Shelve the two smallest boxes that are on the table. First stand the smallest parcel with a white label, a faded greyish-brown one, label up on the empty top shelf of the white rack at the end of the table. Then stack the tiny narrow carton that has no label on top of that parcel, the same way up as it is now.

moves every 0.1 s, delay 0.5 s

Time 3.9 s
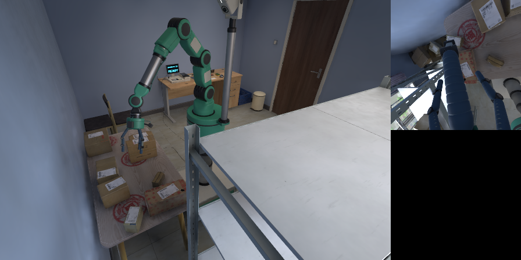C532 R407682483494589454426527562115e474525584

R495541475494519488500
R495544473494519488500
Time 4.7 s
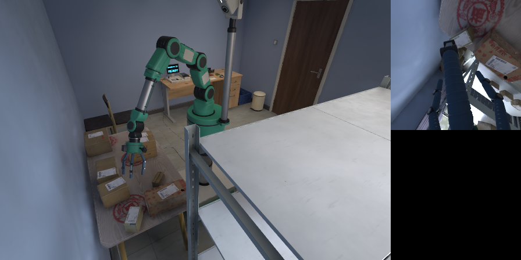C532 R404714464495583444486555583115e458547564

R496535481
R498526486
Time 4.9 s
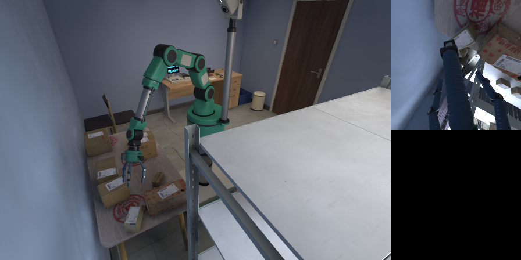C532 R403725457496582443497557582115e454557557

R499515492499500500500
hold
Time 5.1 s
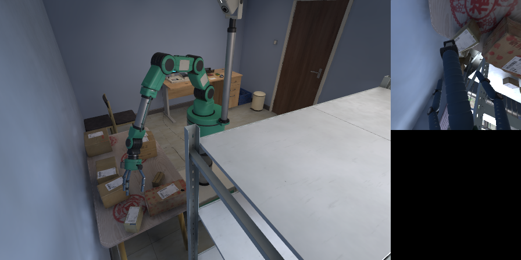C532 R402737451497581441504559581115e450568551

hold
R499499500
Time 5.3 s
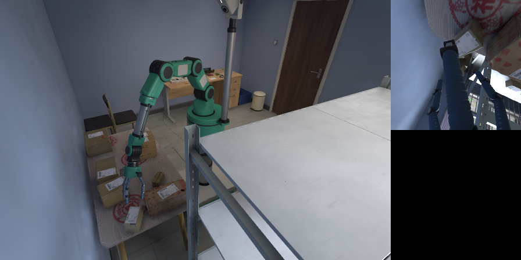C532 R401746446497581441504559581115e448578546

hold
R500506497
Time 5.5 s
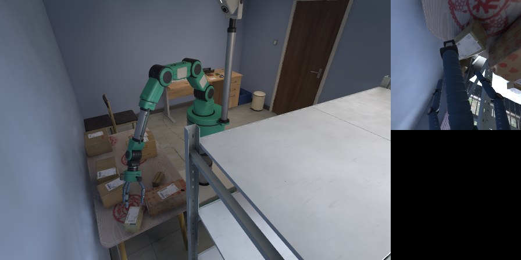C532 R401751444497581441504559581115e447584543

R500514493
R500525487500499500500
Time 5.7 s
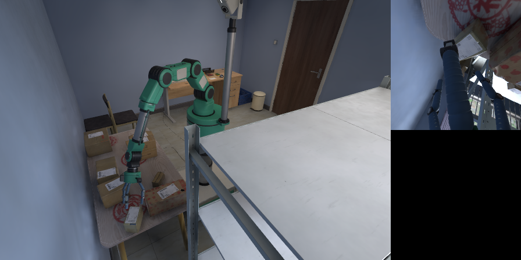C532 R401752444497580441504559580115e446585542

R499531483500498501500
R500534483
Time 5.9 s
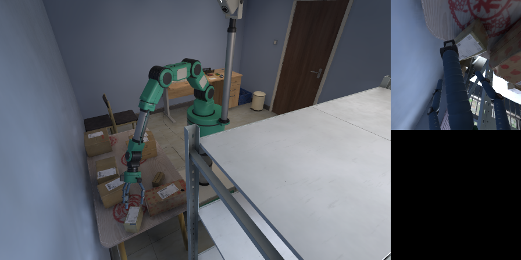C532 R401752443497580441504559580115e446585542

R499532484499500500500
R499526487499500500500
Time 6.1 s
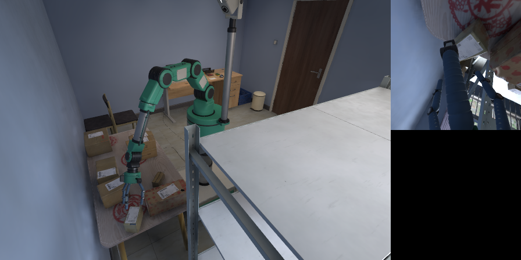C532 R401753443497580441504559580115e446586542

R500518491
R500510494
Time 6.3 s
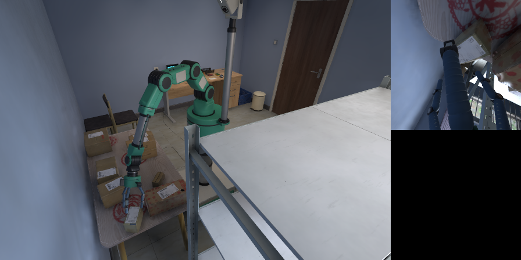C532 R401759439498581441503559581115e445591539

hold
hold
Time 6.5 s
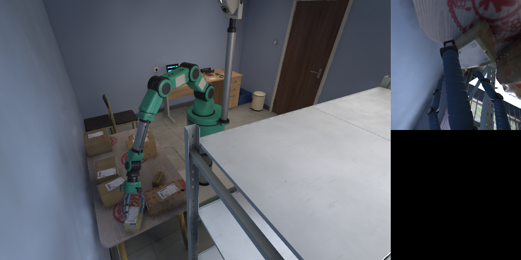C532 R401767436498581441502559581115e444598536

R500499500500500500480
hold
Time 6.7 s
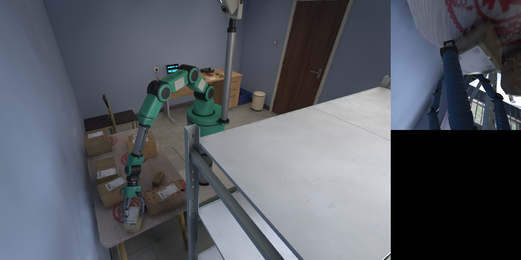C532 R400772433499581441502559580115e444605534

hold
hold
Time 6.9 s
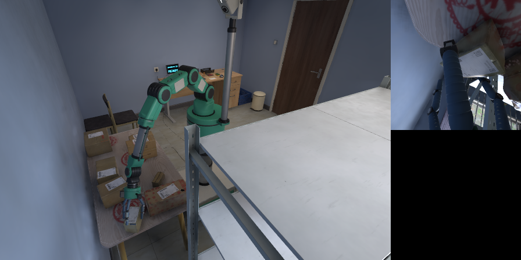C532 R400774432498580441502559580115e443608533

hold
hold
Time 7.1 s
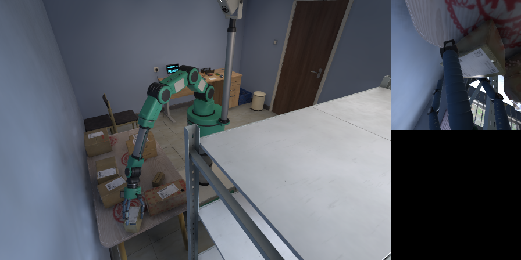C532 R400774432498580440502560580115e444608533

hold
R500494500
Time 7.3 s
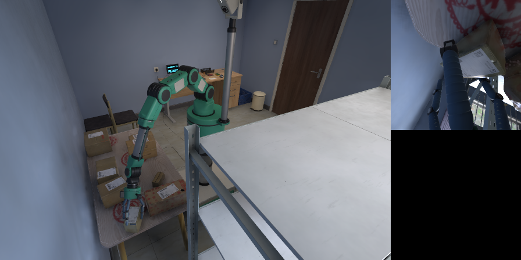C532 R400774432498580441502559580115e443608533

R500485500
R500471500
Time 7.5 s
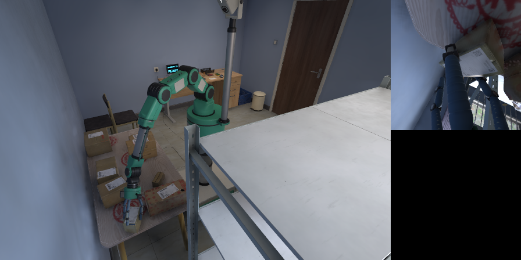C532 R400774432498580441502559580097e443608533

R501460500
R502450499
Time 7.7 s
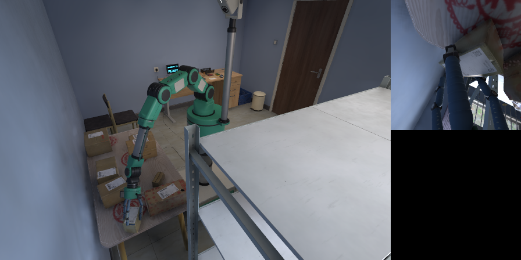C532 R400774432498580441502559580096e443608533

R503445499
R506444498500499500500
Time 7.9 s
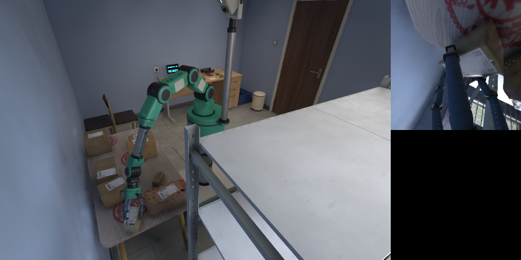C532 R400773432498580441502559580096e444607533

R510443497500498500500
R515446497501497499500
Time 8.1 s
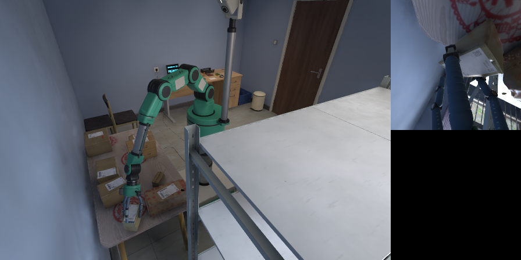C532 R400766432498580440502560580096e444603534

R517449495501496499500
R518459495
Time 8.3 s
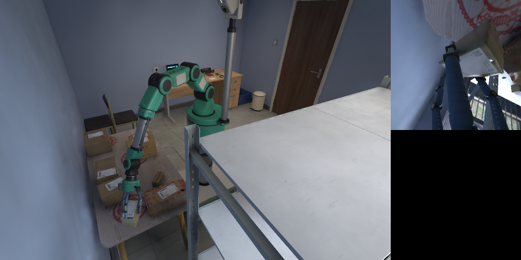C532 R401755432498580440502560580096e446594536

R517468496
R511481498500499500500
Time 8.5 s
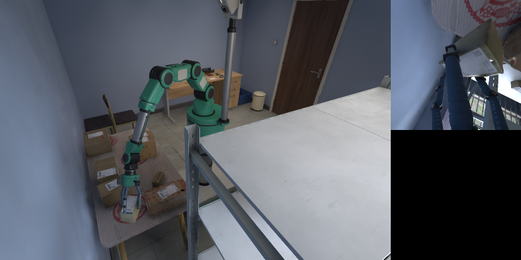C532 R402743432498580440502560580096e448584538

R504492499
hold
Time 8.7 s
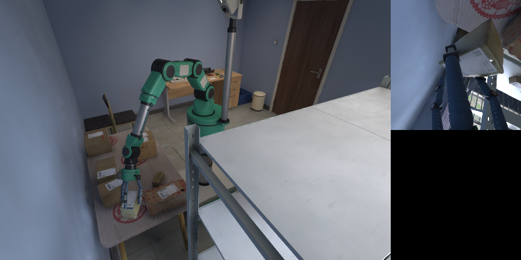C532 R406732431500580440500560580096e451575540

hold
hold
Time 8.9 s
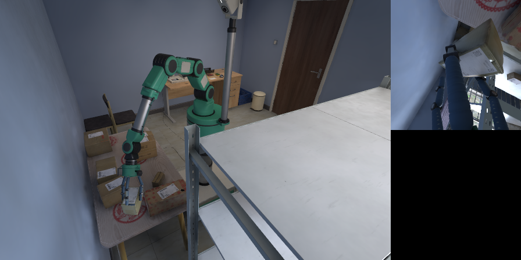C532 R409723430500580440499560580096e455568542

R500497500
R503489498
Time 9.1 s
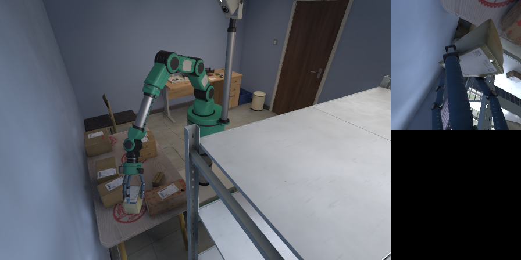C532 R411720429500580440498560580096e457564543

R506478496500499500500
R508465494
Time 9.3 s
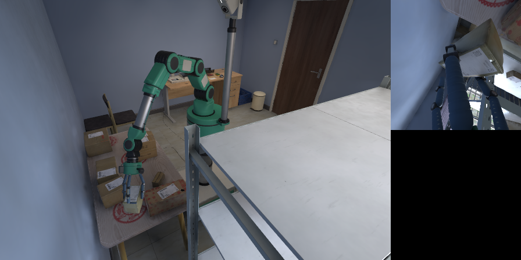C532 R412720429501580440498560580096e457564543

R509457492500498500500
R510450490
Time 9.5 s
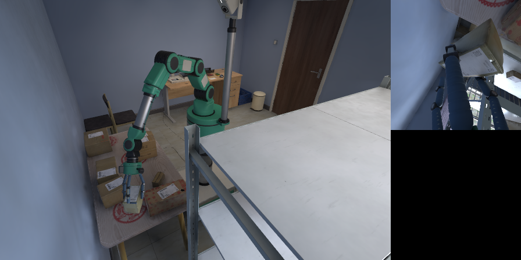C532 R411720429501580440498560580096e457564543

R511447490501498500500
R511446489501498499500
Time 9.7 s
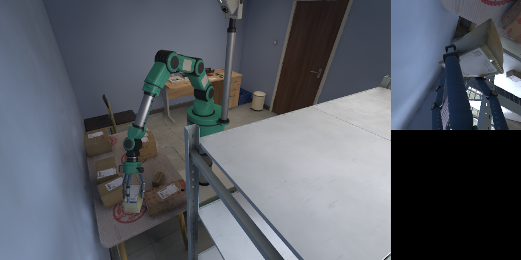C532 R412717429501580440498560580096e458563543

R511446489500498499500
R511446490500498500500
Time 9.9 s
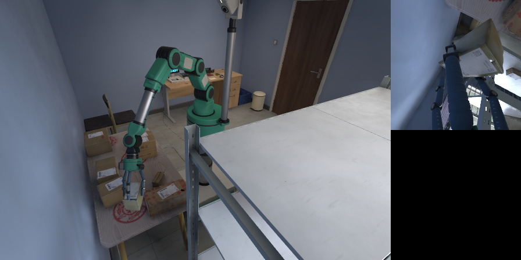C532 R414710427501580440498560580096e460558544

R512445490500498500500
R513446490500498500500
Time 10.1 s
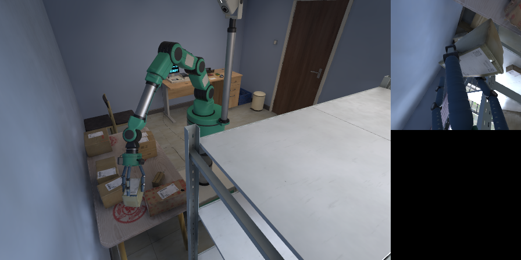C532 R416699425502580440496560580096e463552547

R512447490500498500500
R514447491
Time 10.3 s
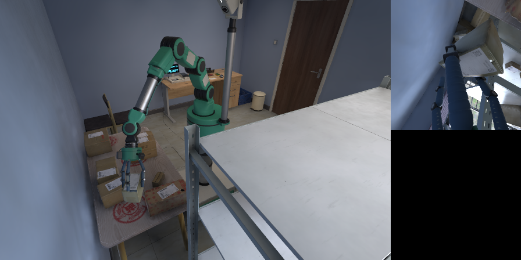C532 R418687423503580440496560580096e466546549

R515446491
R515446491500499500500
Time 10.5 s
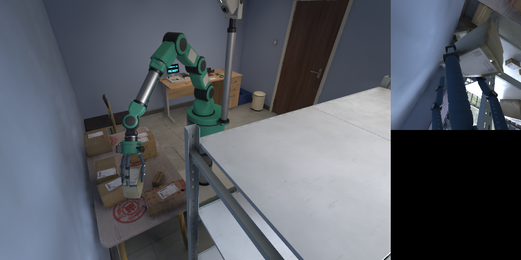C532 R421676421504580440494560580096e469541552

R516447491
R517448491
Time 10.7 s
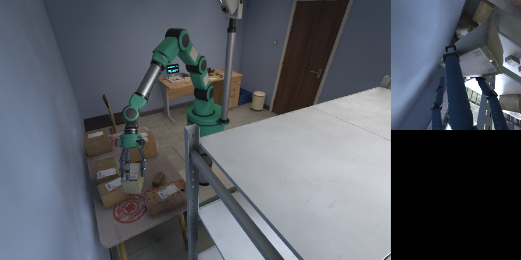C532 R424665419504580440493560580096e473536555

R518448492501501499500
R519447492
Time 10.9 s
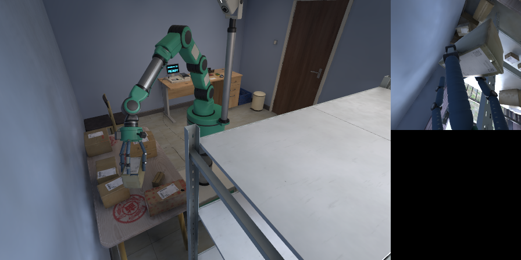C532 R427653417505580440493560580096e476532558

R520449492500501500500
R522450492500501500500
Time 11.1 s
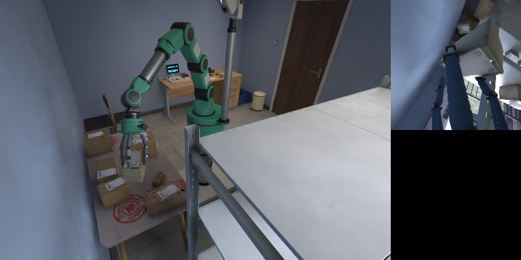C532 R430642415505580440492560580096e479529561

R524449493500502500500
R525450493
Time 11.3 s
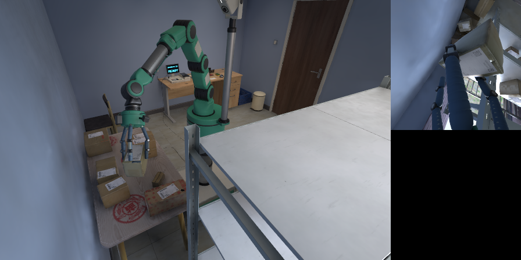C532 R434631413505580440492560580096e482526563

R526452493
R528452494
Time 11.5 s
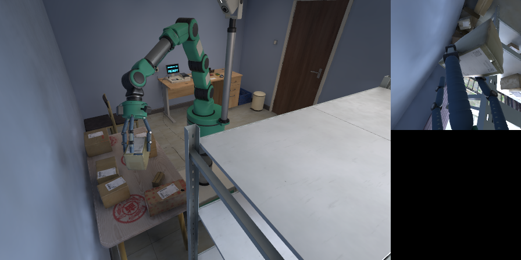C532 R438620411505580441494559580096e485524566

R530453495499501499500
R533455494
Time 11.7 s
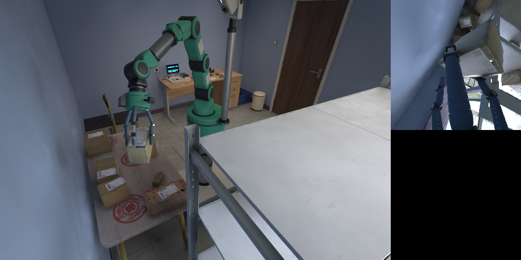C532 R443609410504580441495559580096e488522567

R534457494500500500500
R536459495
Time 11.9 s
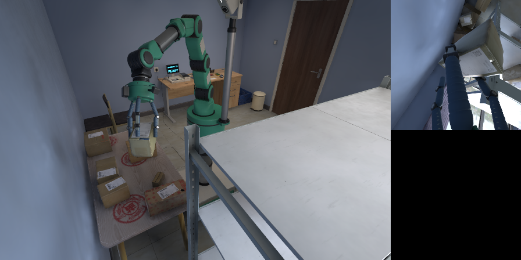C532 R448599408503581441495559580096e491520569

R540462495500499500500
R543464496
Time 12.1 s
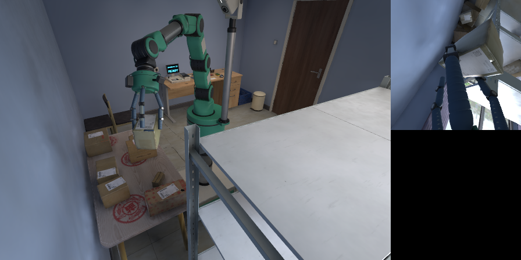C532 R454589407503580441495559580096e494519571

R545469496500498500500
R548474495
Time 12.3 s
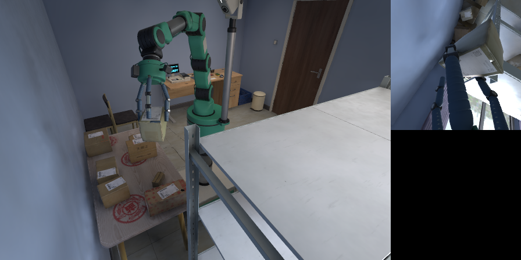C532 R461579406503580440496560580096e497518572

R550478496500498499500
R553483495500497499500
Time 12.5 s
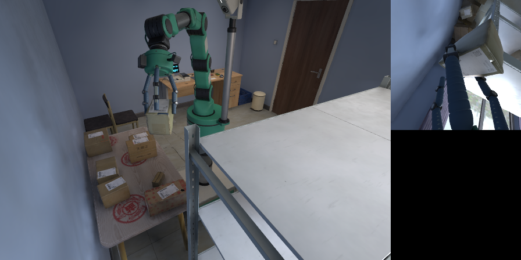C532 R469571405502580441496559580096e499517572

R554490495500497500500
R555497494500497500500
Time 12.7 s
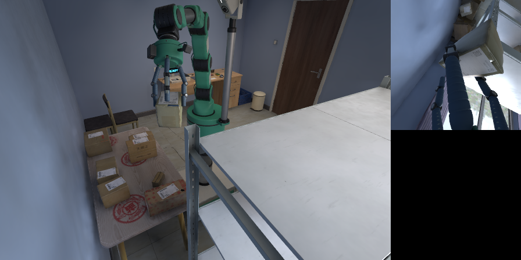C532 R479563404503580440495560580096e502517572

R555502495500497499500
R553508494499496499500
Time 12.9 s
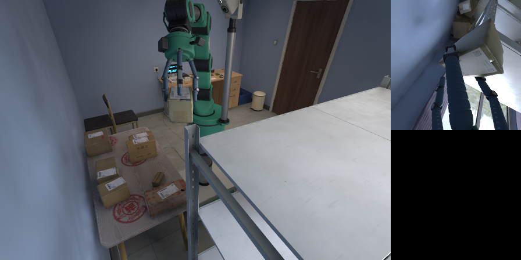C532 R489558403503580441494559580096e505516572

R551514492499496499500
R550520491500496500500
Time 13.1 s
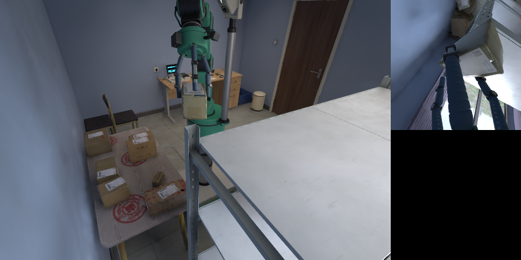C532 R501555402505581441493559580096e509517571

R548524489500495500500
R545529487500495499500
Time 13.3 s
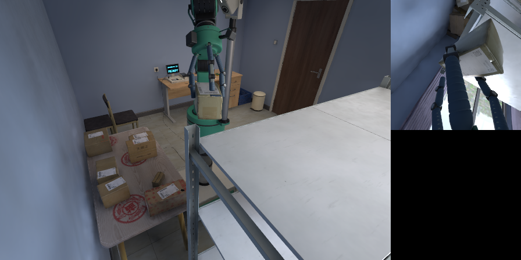C532 R513555400505581441491559580096e512517570

R540533486500496499500
R532534485500497499500
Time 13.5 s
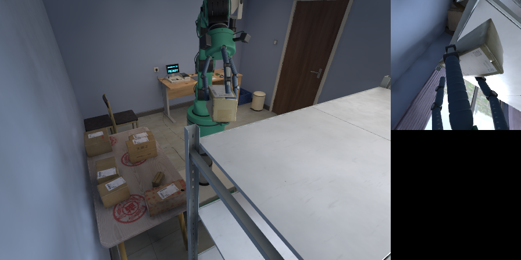C532 R524557399507580441489560579096e516517569

R526532485500497499500
R516527488
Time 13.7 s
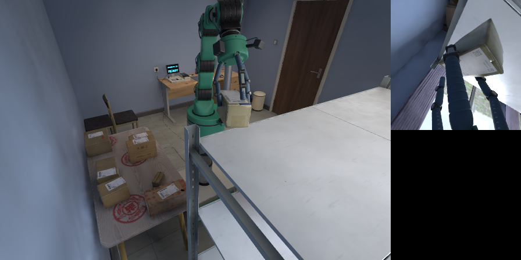C532 R535562397509580441487560579096e519518567

R508520491
R503510496500499500500
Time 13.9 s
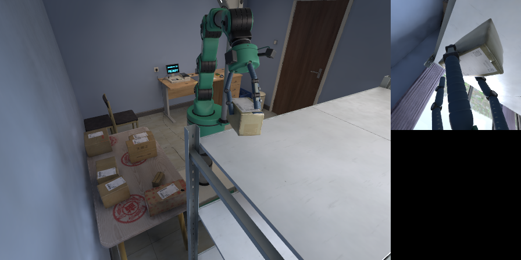C532 R544569394511580441485559579096e522520565

hold
hold
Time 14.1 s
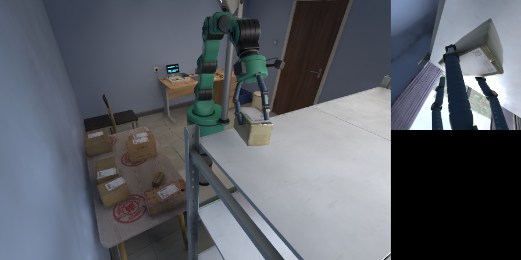C532 R551576391512580442483559579096e524522561

R500499501
R500500501
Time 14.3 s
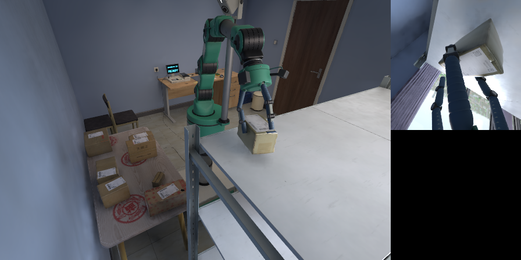C532 R554582388513580442483559579096e526524558

R500506501
R500513501
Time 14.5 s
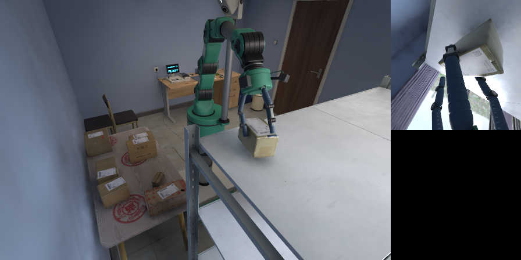C532 R554583387513581442482559578096e526525556

R500516501
R500514501
R500511501
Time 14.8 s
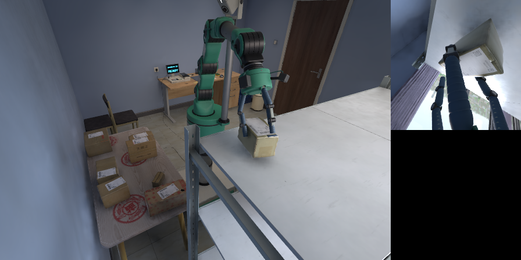C532 R554583387513580442482559578096e526525557

R500508501
hold
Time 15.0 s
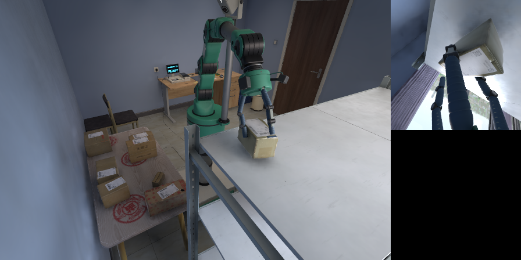C532 R554585387513580442482559578096e526525557

R500502501
R500502500500500500500
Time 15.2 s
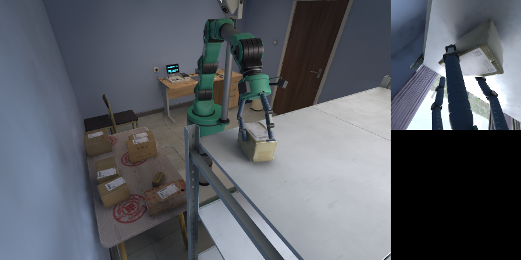C532 R554589387513580442482559578096e526525557

hold
R500502500500500500524
